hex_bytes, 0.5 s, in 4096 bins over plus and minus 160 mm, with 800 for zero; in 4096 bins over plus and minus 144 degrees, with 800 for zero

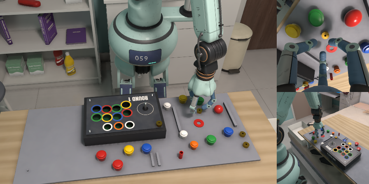R 224 749 691, 0 100 -1, 43 -1 -90, 31, tips 0 -24 146, 21 11 147, -20 12 147. Base. Camera 1583, 0 70 71, 100 -1 0

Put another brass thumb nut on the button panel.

8E77E788B7FD803742C79800800800800800800800800800800800800
